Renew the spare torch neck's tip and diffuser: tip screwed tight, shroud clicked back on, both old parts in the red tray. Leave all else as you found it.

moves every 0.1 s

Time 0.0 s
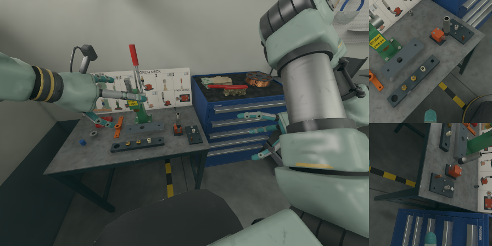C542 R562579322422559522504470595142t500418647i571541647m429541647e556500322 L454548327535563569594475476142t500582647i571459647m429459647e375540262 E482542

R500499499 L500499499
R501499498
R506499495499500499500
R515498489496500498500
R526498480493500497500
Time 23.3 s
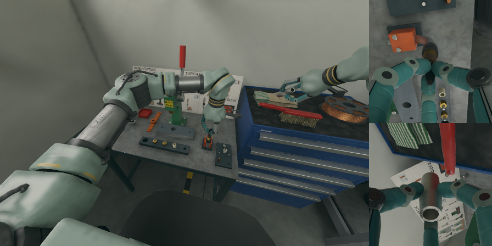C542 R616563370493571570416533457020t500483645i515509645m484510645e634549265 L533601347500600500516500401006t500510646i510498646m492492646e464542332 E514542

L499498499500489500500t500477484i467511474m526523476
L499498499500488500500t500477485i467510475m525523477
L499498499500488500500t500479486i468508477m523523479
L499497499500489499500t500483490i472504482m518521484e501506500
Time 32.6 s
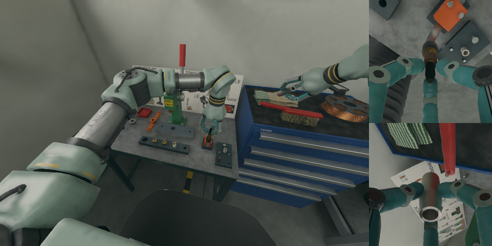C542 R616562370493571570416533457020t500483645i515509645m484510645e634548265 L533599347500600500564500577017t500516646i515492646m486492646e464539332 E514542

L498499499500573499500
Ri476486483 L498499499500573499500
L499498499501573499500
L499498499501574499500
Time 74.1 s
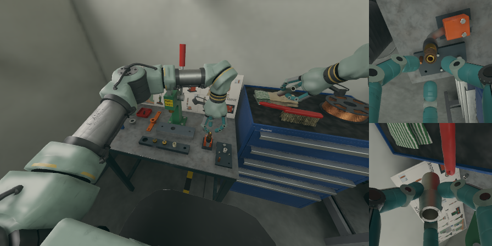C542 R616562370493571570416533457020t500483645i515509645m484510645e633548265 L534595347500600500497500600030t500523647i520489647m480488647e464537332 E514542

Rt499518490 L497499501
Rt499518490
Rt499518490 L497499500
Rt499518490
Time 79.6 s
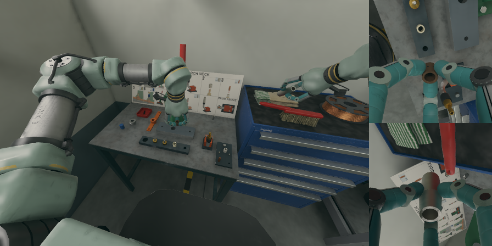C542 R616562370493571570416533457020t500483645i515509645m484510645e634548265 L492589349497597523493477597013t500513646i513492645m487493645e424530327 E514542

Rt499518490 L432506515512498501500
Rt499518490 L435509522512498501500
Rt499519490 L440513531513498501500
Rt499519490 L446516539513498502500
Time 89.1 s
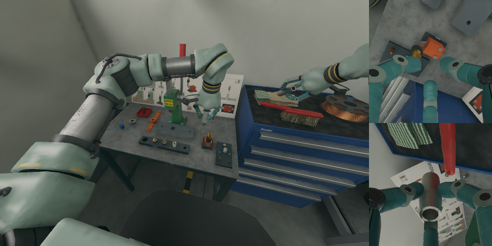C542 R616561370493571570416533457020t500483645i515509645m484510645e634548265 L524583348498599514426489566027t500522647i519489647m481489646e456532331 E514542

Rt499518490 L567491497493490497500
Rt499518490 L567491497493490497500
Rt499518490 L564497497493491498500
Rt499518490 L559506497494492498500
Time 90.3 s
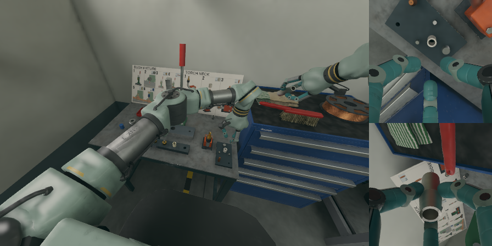C542 R616561370493571570416533457020t500483645i515509645m484510645e633548265 L560614347500600500416500554027t500522647i519489647m481489646e492552324 E514542

Rt499518490 L498547498
Rt499518490 L498536499
Rt499518490 L498521499
Rt499518490
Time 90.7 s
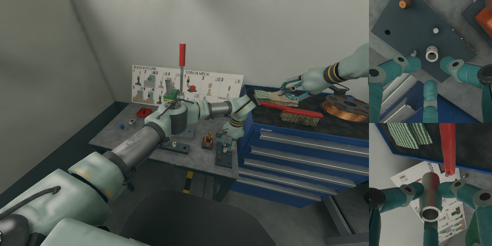C542 R616561370493571570416533457020t500483645i515509645m484510645e633548265 L559626347500600500416500554027t500522647i519489647m481489646e493561323 E514542

Rt499518490
Rt499518490
Rt499518490
Rt499518490 L498499499
Rt499518490
Rt499518490
Rt499518490 L497499501
Rt499518490
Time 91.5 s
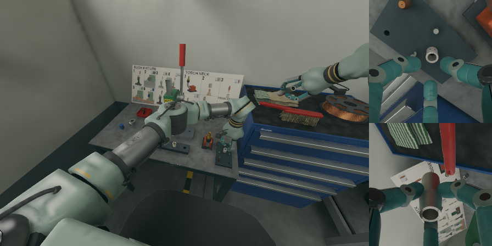C542 R616561370493571570416533457020t500483645i515509645m484510645e633548265 L559627347500600500416500554027t500522647i519489647m481489646e493562323 E514542

Rt499518490 L497499501
Rt499518490
Rt499518490 L498499499
Rt499518490
Rt499518490
Rt499518490 L498503498
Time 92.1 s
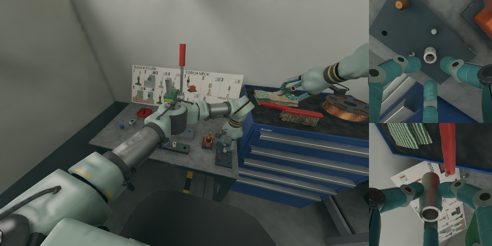C542 R616561370493571570416533457020t500483645i515509645m484510645e633548265 L559627347500600500416500554027t500522647i519489647m481489646e492562323 E514542

Rt499518490 L497510497
Rt499518490 L496516497
Rt499518490 L496517498
Rt499518490 L497517498
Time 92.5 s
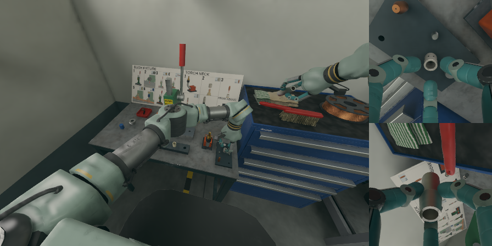C542 R616561370493571570416533457020t500483645i515509645m484510645e633548265 L559632347500600500416500554027t500522647i519489647m481489646e492565323 E514542

Rt499518490 L498516499
Rt499518490 L499513498
Rt499518490
Rt499518490
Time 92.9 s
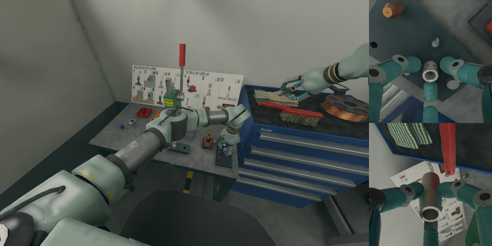C542 R616561370493571570416533457020t500483645i515509645m484510645e633548265 L558637347500600500416500554027t500522647i519489647m481489646e493568322 E514542

Rt499518490i476486484
Rt499518490 Lt500495500i496502500m504502500
Rt499518490
Rt499518490 Lt500495500i496502500m504502500
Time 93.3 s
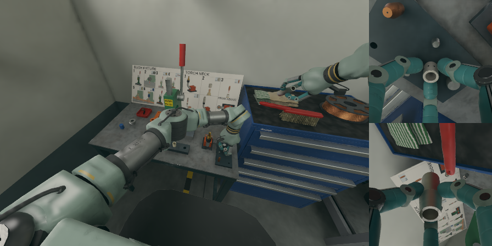C542 R616561370493571570416533457020t500483645i515509645m484510645e633548265 L559637347500600500416500554020t500517647i516491647m484491646e493568322 E514542

Rt499518490 Lt500496500i496502500m504503500
Rt499518490 Lt500497499i496503498m504503498
Rt499518490 Lt500493497i491505496m509505496
Rt499518490 Lt500490494i487508492m513507492
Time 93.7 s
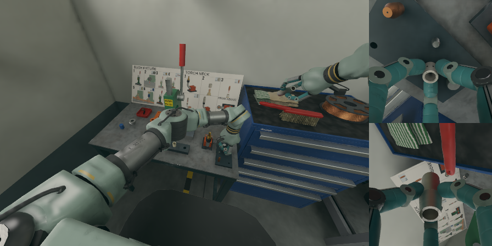C542 R616561370493571570416533457020t500483645i515509645m484510645e633548265 L559637347500600500416500554014t500515646i513492646m487493646e493568322 E514542

Rt499518490 Lt500490495
Rt499518490
Rt499518490 Li489507494m511506494
Rt499518490
Rt499518490
Rt499518490
Rt499518490
Rt499518490
Rt499518490i476487484
Rt499518490
Rt499518490
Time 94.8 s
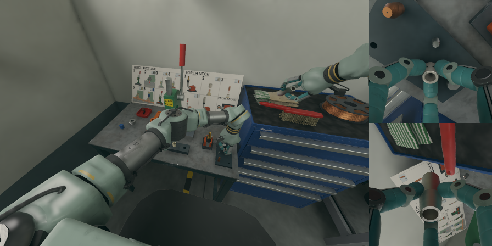C542 R616561370493571570416533457020t500483645i515509645m484510645e633548265 L559637347500600500416500554013t500514646i513493646m487493645e493568322 E514542

Rt499518490
Rt499518490
Rt499518490
Rt499518490
Rt499518490 L499497499
Rt499518490 L499492499
Rt499518490 L498487499
Rt499518490 L498481498
Rt499518490 L498475499500499500500
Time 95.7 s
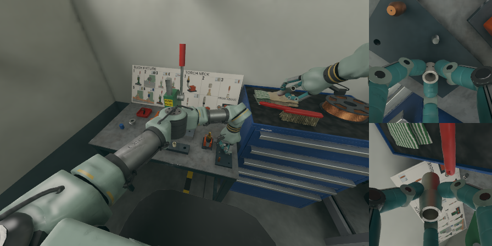C542 R616561370493571570416533457020t500483645i515509645m484510645e633548265 L559634347500600500416500554013t500514646i513493646m487493645e492566322 E514542

Rt499518490 L498463499
Rt499518490 L498451499500498500500
Rt499518490 L498441499500498500500
Rt499518490 L498436498500498500500
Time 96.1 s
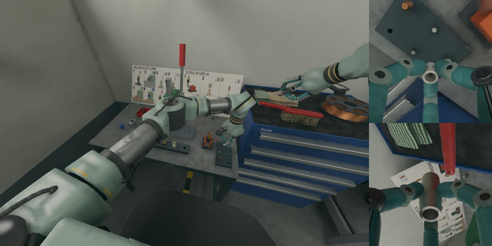C542 R616561370493571570416533457020t500483645i515509645m484510645e633548265 L558622347500600500415500552013t500514646i513493646m487493645e491557324 E514542

Rt499518490 L499433498500498500500
Rt499518490 L497435498500498500500
Rt499518490 L487446499500498500500
Rt499518490 L476460499500498500500
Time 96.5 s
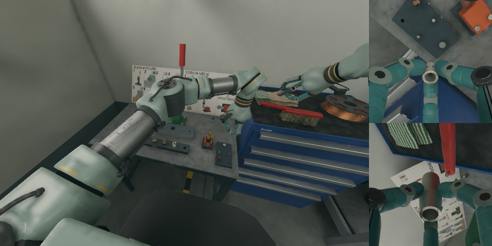C542 R616561370493571570416533457020t500483645i515509645m484510645e633548265 L558598347500600500413500550013t500514646i513493646m487493645e490542324 E514542

Rt499518490 L464478499499498500500
Rt499518490 L458491499
Rt499518490 L455499499500499500500
Rt499518490 L455501499500499500500
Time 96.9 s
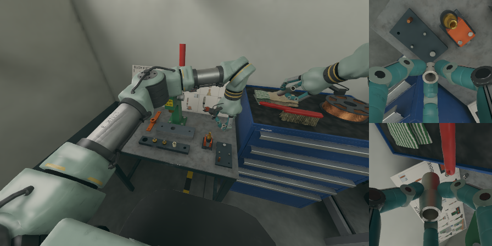C542 R616561370493571570416533457020t500483645i515509645m484510645e633548265 L545593347500600500413500548013t500514646i513493646m487493645e476539329 E514542

Rt499518490 L460501499
Rt499518490 L468501499
Rt499518490 L480500498
Rt499518490 L490500499500499500500
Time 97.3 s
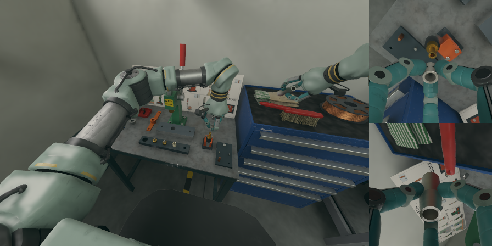C542 R616561370493571570416533457020t500483645i515509645m484510645e634548265 L534594347501600500412500548013t500514646i513493646m487493645e465540332 E514542

Rt499518490 L496499499
Rt499518490
Rt499518490
Rt499518490 L498499499
Rt499518490 L498504499500500501500
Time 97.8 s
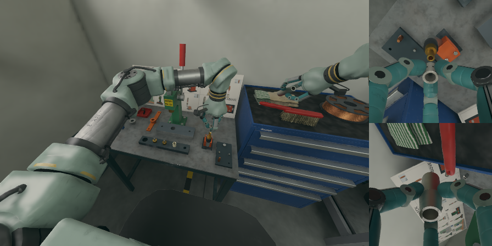C542 R616561370493571570416533457020t500483645i515509645m484510645e633548265 L533594347500600500412500547013t500514646i513493646m487493645e464540332 E514542

Rt499518490 L498510499
Rt499518490 L498512499
Rt499518490 L498510499
Rt499518490 L498507499
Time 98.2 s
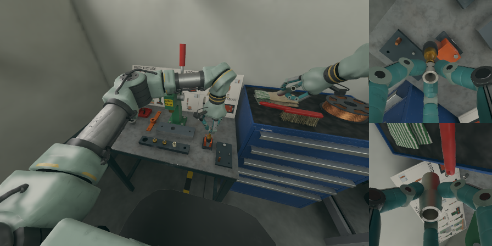C542 R616561370493571570416533457020t500483645i515509645m484510645e633548265 L533597347499600500412499547013t500514646i513493646m487493645e464542332 E514542

Rt499518490 L499506499
Rt499518490 L499505499
Rt499518490 L499505499
Rt499518490 L499506499
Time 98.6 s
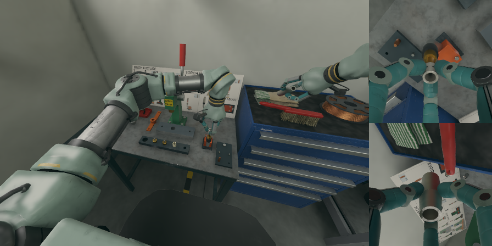C542 R616561370493571570416533457020t500483645i515509645m484510645e633548265 L533600347499600500412499547013t500514646i513493646m487493645e464544332 E514542

Rt499518490 L498507499
Rt499518490 L498508499
Rt499518490 L498509499
Rt499518490 L499511499
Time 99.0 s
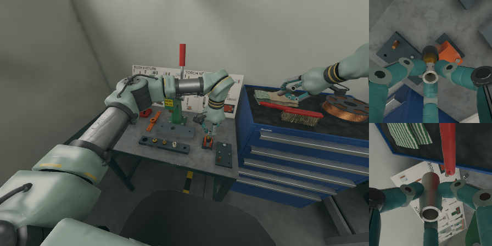C542 R616561370493571570416533457020t500483645i515509645m484510645e633548265 L533603347499600500412499547013t500514646i512493646m487493645e464546333 E514542

Rt499518490 L498511499
Rt499518490
Rt499518490
Rt499518490
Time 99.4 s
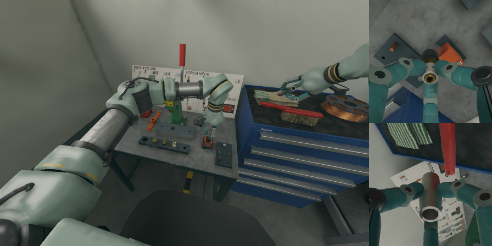C542 R616561370493571570416533457020t500483645i515509645m484510645e633548265 L533606347500600500412499547013t500514646i512493646m487493645e464548333 E514542

Rt499518490
Rt499518490
Rt499518490 Lt500493497i492506496m509504496
Rt499518490 Lt500498499i497502499m503502499
Rt499518490 Lt500501500i501500500m499500500
Rt499518490 L499500499t500502500i502499500m498499500
Rt499518490 Lt500503500i503499500m498499500
Rt499518490 Lt500504500i503498500m497498500
Rt499518490
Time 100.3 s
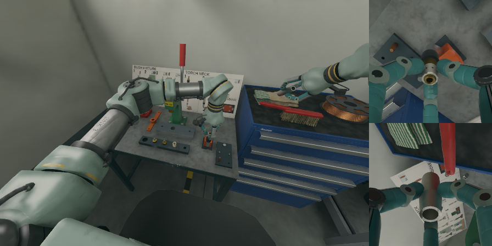C542 R616561370493571570416533457020t500483645i515509645m484510645e633548265 L533606347499600500412499547020t500518646i515491646m484491646e464548333 E514542

Rt499518490 Lt500503500i502499500
Rt499518490 L499496498t500502500i502499500m498499500
Rt499518490 L499487499t500502501
Rt499518490 L499476499i502499501
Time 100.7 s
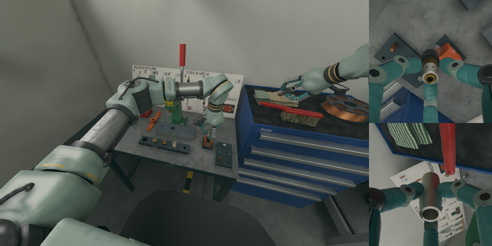C542 R616561370493571570416533457020t500483645i515509645m484510645e633548265 L533605347499600500412499547025t500521646i518490646m482490646e464547333 E514542

Rt499518490 L500467498m499499501
Rt499518490 L503464494500499500500i501500500
Rt499518490 L512471484500494500500t500496499i495503498m504502499
Rt499518490 L523480472499488500500t500498500i498501500m502502500
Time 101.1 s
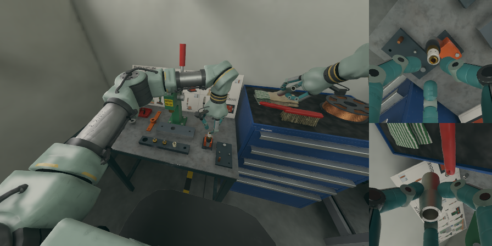C542 R616561370493571570416533457020t500483645i515509645m484510645e634548265 L535594345500600500411500545026t500521647i518490646m481489647e465540332 E514542

Rt499518490 L531491464500483500500t500497499i496502499m504502498
Rt499518490 L533500462500481500500t500500501i500500501m500500501
Rt499518490 L525518470500482500500
Rt499518490 L515535480500484500500
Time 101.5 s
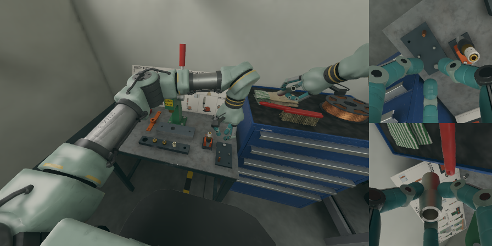C542 R616561370493571570416533457020t500483645i515509645m484510645e633548265 L545594334499600500403499526022t500519647i516491646m483490647e475541330 E514542

Rt499518490 L506548491500489500500
Rt499518490 L501553496
Rt499518490 L499554499
Rt499518490 L498553498
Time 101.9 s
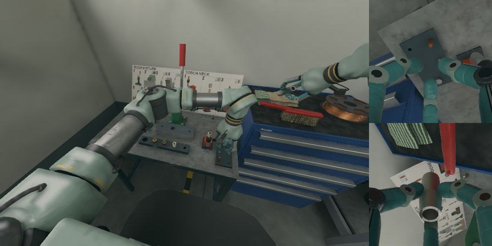C542 R616561370493571570416533457020t500483645i515509645m484510645e633548265 L547609332499600500401499516022t500519647i516491647m483490647e477554330 E514542

Rt499518490 L498545498500500499500
Rt499518490 L498534498
Rt499518490 L498519499
Rt499518490 L499508500
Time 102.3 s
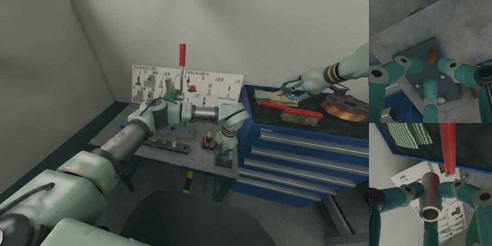C542 R616561370493571570416533457020t500483645i515509645m484510645e633548265 L547625331500600500401500516022t500519647i516491647m483490647e477563329 E514542

Rt499518490
Rt499518490 L499499499
Rt499518490
Rt499518490 L498500499
Rt499518490 L498506500
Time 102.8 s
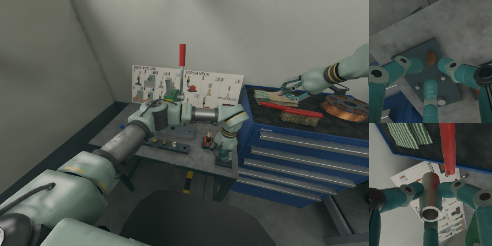C542 R616561370493571570416533457020t500483645i515509645m484510645e633548265 L547626331500600500401500516022t500519647i516491647m483490647e477564329 E514542

Rt499518490 L498513500
Rt499518490 L499517500
Rt499518490 L499518499
Rt499518490 L499517499
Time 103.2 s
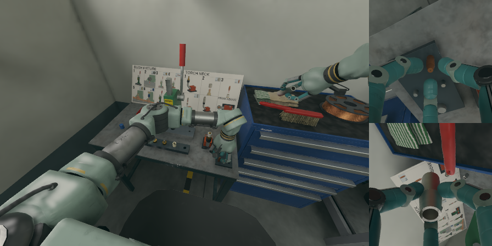C542 R616561370493571570416533457020t500483645i515509645m484510645e633548265 L547631332500600500401500517022t500519647i516491647m483490647e477567328 E514542

Rt499518490 L499516499
Rt499518490 L499511499
Rt499518490
Rt499518490
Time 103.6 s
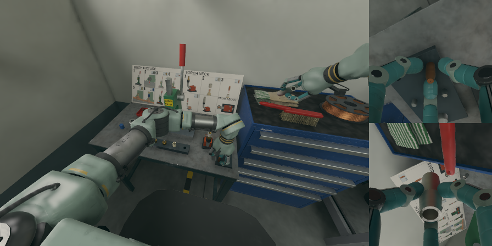C542 R616561370493571570416533457020t500483645i515509645m484510645e633548265 L547636332500600500401500516022t500519647i516491647m483490647e477570328 E514542

Rt499518490 Lt500494500i496502500m504503500
Rt499518490 Lm505503500
Rt499518490 Lt500493499i496503500m505503499
Rt499518490 Lt500493499i495503500m506503499
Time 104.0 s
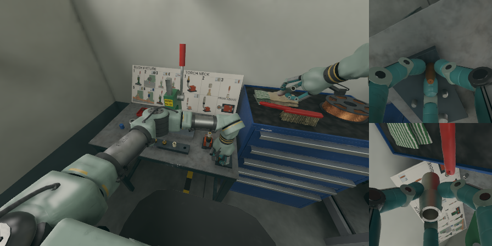C542 R616561370493571570416533457020t500483645i515509645m484510645e633548265 L547636332500600500401500516013t500513647i513492647m487493647e477570328 E514542

Rt499518490 Lm505503500
Rt499518490 Lt500500499m501500500
Rt499518490 Lt500496498i494503497m505503497
Rt499518490 Lt500492495i489506493m510506493
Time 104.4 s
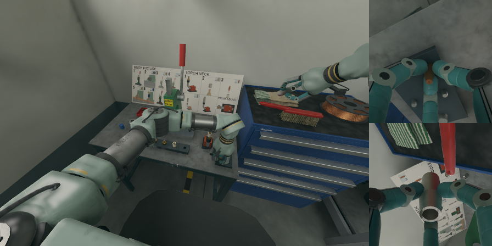C542 R616561370493571570416533457020t500483645i515509645m484510645e633548265 L547636332500600500401500516009t500511647i511494647m489493647e477570328 E514542

Rt499518490 Lt500488494i486508491m514508491
Rt499518490
Rt499518490 Lt500490495
Rt499518490
Rt499518490
Rt499518490
Rt499518490 L499498499
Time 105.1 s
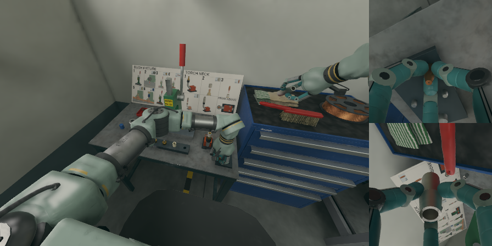C542 R616561370493571570416533457020t500483645i515509645m484510645e633548265 L547636332500600500401500516007t500510646i510494646m489494646e477570328 E514542

Rt499518490 L499493499
Rt499518490 L499487499
Rt499518490 L499479499501498500500
Rt499518490 L498473500501496500500
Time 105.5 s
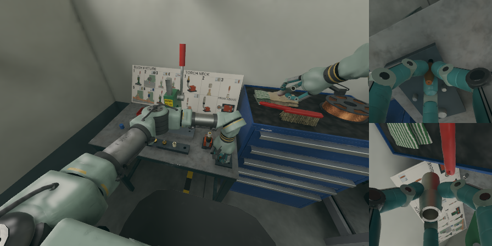C542 R616561370493571570416533457020t500483645i515509645m484510645e633548265 L547632332500600500401500515007t500510646i510494646m489494646e477568328 E514542

Rt499518490 L499460500500491500500
Rt499518490 L498448499500487500500
Rt499518490 L499438499500484500500
Rt499518490 L499433499500482500500
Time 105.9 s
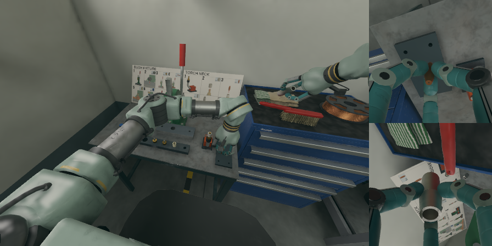C542 R616561370493571570416533457020t500483645i515509645m484510645e633548265 L547615332500600501400500500007t500510646i510494646m489494646e476559330 E514542

Rt499518490 L499431499500481500500
Rt499518490 L497433500500482500500
Rt499518490 L490444507500483500500
Rt499518490 L482460516499484500500
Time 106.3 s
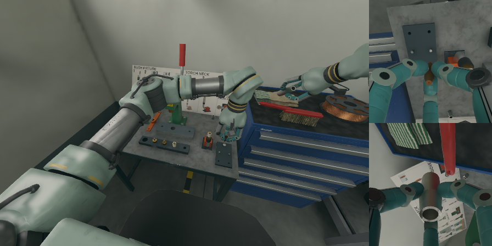C542 R616561370493571570416533457020t500483645i515509645m484510645e633548265 L546593333500600501402500479007t500510646i510494646m489494646e476545330 E514542

Rt499518490 L474478525500485500500
Rt499518490 L470492529500487500500
Rt499518490 L470500529500489500500
Rt499518490i476486483 L473505526500490500500
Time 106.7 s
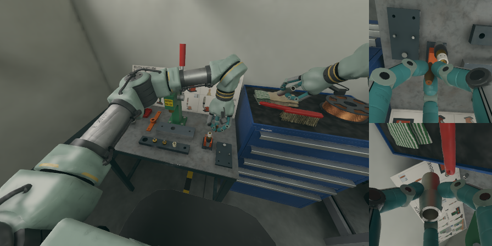C542 R616561370493571570416533457020t500483645i515509645m484510645e633548265 L536590343500600500407500464007t500510646i510494646m489494646e468541331 E514542

Rt499518490 L481510517
Rt499518490 L489514509
Rt499518490 L495511502
Rt499518490 L498506500
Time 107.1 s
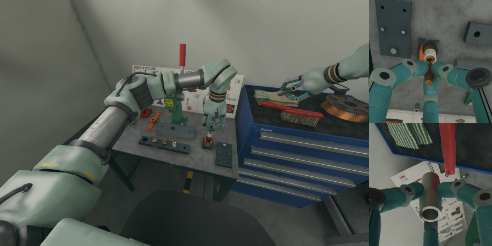C542 R616561370493571570416533457020t500483645i515509645m484510645e634548265 L533595346500600500408500460007t500510646i510494646m489494646e464544332 E514542

Rt499518490
Rt499518490
Rt499518490
Rt499518490
Rt499518490 L499499499
Rt499518490 L499501499
Rt499518490 L499502499
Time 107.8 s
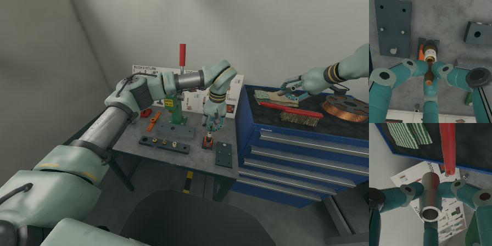C542 R616561370493571570416533457020t500483645i515509645m484510645e633548265 L533595347500600500408500460007t500510646i510494646m489494646e464545332 E514542

Rt499518490 L498503498
Rt499518490 L498503498
Rt499518490 L498504499
Rt499518490 L499504499
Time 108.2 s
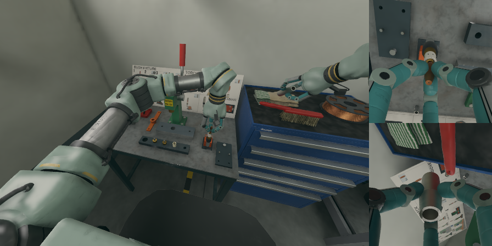C542 R616561370493571570416533457020t500483645i515509645m484510645e633548265 L533597346500600500408500460007t500510646i510494646m489494646e464546333 E514542

Rt499518490i476487483 L499504499
Rt499518490
Rt499518490
Rt499518490
Rt499518490i476487484
Rt499518490
